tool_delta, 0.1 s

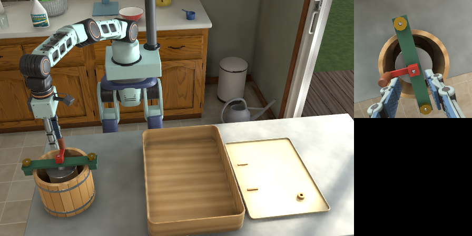R -410 795 917, 0 100 -1, 12 -1 -99, 46. Base. Camera 1092, 0 61 79, 100 0 0

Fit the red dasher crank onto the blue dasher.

R500500500500500500500 B494500500
